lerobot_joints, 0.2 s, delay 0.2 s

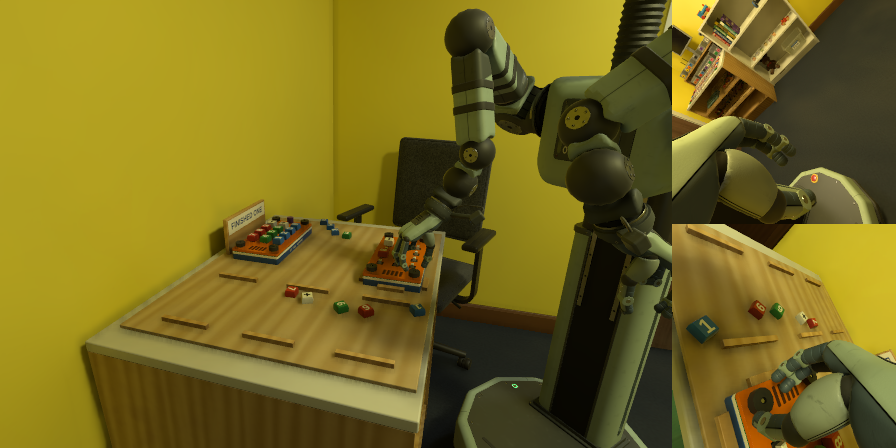R joints 125 -8 22 129 38 31 45, 430 -153 69, 0 1 -100, 95 -30 -1, 31, tips 13 17 104, 20 61 105, 5 60 105, -8 34 53. L joints 128 15 34 111 68 -48 129, 358 239 151, 1 0 -100, 86 -51 1, 35, tips 12 -15 104, 20 -63 105, 6 -63 105, -9 -34 56. Torso joints 711. Base. Camera 948 436 433, -45 -83 -33, -88 48 0
{"right_j1.pos": 125.4, "right_j2.pos": -8.0, "right_j3.pos": 21.6, "right_j4.pos": 128.8, "right_j5.pos": 37.9, "right_j6.pos": 31.2, "right_j7.pos": 45.0, "right_grip.pos": 38, "right_thumb_x.pos": 13.1, "right_thumb_y.pos": 16.9, "right_thumb_z.pos": 104.1, "right_index_x.pos": 19.8, "right_index_y.pos": 60.7, "right_index_z.pos": 105.3, "right_middle_x.pos": 5.1, "right_middle_y.pos": 60.1, "right_middle_z.pos": 105.2, "right_ring_x.pos": -8.5, "right_ring_y.pos": 34.0, "right_ring_z.pos": 53.4, "left_j1.pos": 127.8, "left_j2.pos": 14.9, "left_j3.pos": 34.1, "left_j4.pos": 110.6, "left_j5.pos": 67.6, "left_j6.pos": -48.3, "left_j7.pos": 129.1, "left_grip.pos": 43, "left_thumb_x.pos": 12.3, "left_thumb_y.pos": -15.3, "left_thumb_z.pos": 104.2, "left_index_x.pos": 20.3, "left_index_y.pos": -62.7, "left_index_z.pos": 105.2, "left_middle_x.pos": 5.6, "left_middle_y.pos": -63.1, "left_middle_z.pos": 105.2, "left_ring_x.pos": -8.7, "left_ring_y.pos": -33.9, "left_ring_z.pos": 55.5, "t1.pos": 710.8, "forward.pos": 0.0, "left.pos": 0.0, "turn_left.pos": 0.0}

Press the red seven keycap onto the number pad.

{"right_j1.pos": 127.3, "right_j2.pos": -7.3, "right_j3.pos": 22.0, "right_j4.pos": 129.6, "right_j5.pos": 37.6, "right_j6.pos": 30.0, "right_j7.pos": 44.3, "right_grip.pos": 37, "right_thumb_x.pos": 13.3, "right_thumb_y.pos": 16.8, "right_thumb_z.pos": 104.1, "right_index_x.pos": 19.6, "right_index_y.pos": 60.1, "right_index_z.pos": 105.4, "right_middle_x.pos": 4.7, "right_middle_y.pos": 60.4, "right_middle_z.pos": 105.0, "right_ring_x.pos": -8.6, "right_ring_y.pos": 33.7, "right_ring_z.pos": 54.7, "left_j1.pos": 127.8, "left_j2.pos": 14.9, "left_j3.pos": 34.1, "left_j4.pos": 110.6, "left_j5.pos": 67.6, "left_j6.pos": -48.4, "left_j7.pos": 129.1, "left_grip.pos": 44, "left_thumb_x.pos": 12.5, "left_thumb_y.pos": -15.2, "left_thumb_z.pos": 104.2, "left_index_x.pos": 20.3, "left_index_y.pos": -62.5, "left_index_z.pos": 105.1, "left_middle_x.pos": 5.7, "left_middle_y.pos": -63.2, "left_middle_z.pos": 105.3, "left_ring_x.pos": -8.7, "left_ring_y.pos": -33.8, "left_ring_z.pos": 55.6, "t1.pos": 710.8, "forward.pos": -0.1, "left.pos": 0.0, "turn_left.pos": 0.0}
